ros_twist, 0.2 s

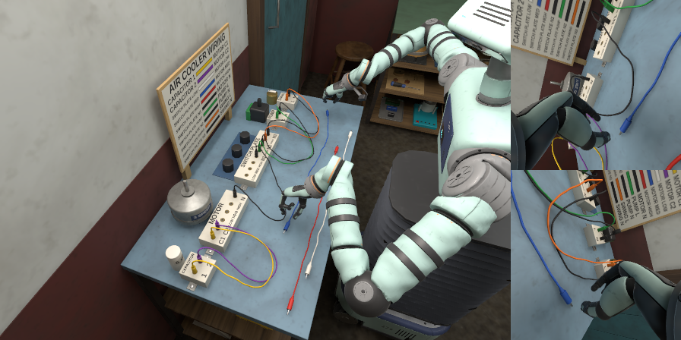R 468 -354 832, 10 -36 -93, 96 27 0, 12, tips 13 22 104, 13 57 106, 5 36 62. L 465 243 832, 3 37 -93, -100 8 0, 12, tips 12 -22 104, 13 -57 105, 5 -36 62. Base. Camera 362 752 1581, 25 -63 -74, -93 -36 -2

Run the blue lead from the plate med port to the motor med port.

right_twist: {linear: {x: -0.001, y: 0.003, z: -0.019}, angular: {x: -0.21, y: -0.06, z: 0.00}}
right_gripper: {position: 0.013}
right_thumb: {thumb_x: 0.000, thumb_y: 0.000, thumb_z: 0.000}
right_index: {index_x: 0.000, index_y: 0.000, index_z: 0.000}
right_middle: {middle_x: 0.000, middle_y: 0.000, middle_z: 0.000}
left_twist: {linear: {x: 0.001, y: -0.004, z: -0.021}, angular: {x: 0.20, y: -0.03, z: 0.04}}
left_gripper: {position: 0.013}
left_thumb: {thumb_x: 0.000, thumb_y: 0.000, thumb_z: 0.000}
left_index: {index_x: 0.000, index_y: 0.000, index_z: 0.000}
left_middle: {middle_x: 0.000, middle_y: 0.000, middle_z: 0.000}
cmd_vel: {linear: {x: 0.000, y: 0.000}, angular: {z: 0.00}}
